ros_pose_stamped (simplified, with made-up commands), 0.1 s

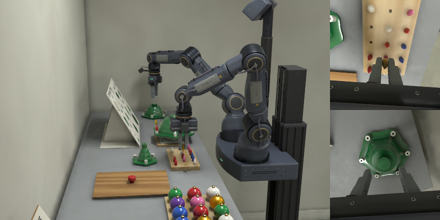R 459 -550 983, 0 0 -100, -34 -94 0, 54. L 386 231 933, 0 1 -100, -100 0 0, 12. Base. Camera 605 1850 1524, -8 -96 -26, -100 9 0
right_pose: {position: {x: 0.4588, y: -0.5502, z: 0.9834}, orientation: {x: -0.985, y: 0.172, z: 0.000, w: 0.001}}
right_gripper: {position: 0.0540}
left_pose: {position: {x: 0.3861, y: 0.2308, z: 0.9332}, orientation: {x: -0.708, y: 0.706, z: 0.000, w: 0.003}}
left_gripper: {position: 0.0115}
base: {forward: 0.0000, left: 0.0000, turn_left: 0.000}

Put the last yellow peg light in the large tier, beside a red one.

right_pose: {position: {x: 0.4589, y: -0.5502, z: 0.9832}, orientation: {x: -0.985, y: 0.172, z: 0.000, w: 0.001}}
left_pose: {position: {x: 0.3890, y: 0.1790, z: 0.9440}, orientation: {x: -0.708, y: 0.706, z: 0.000, w: 0.001}}
left_gripper: {position: 0.0077}
